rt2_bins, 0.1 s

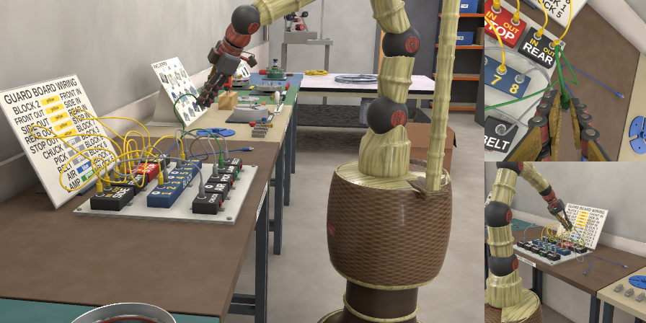R 606 -69 1083, 36 -43 -83, 7 -87 49, 13. Base. Camera 851 1497 1322, -22 -94 -27, -97 23 1

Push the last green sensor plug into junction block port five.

0 135 141 128 134 117 122 254 128 128 128
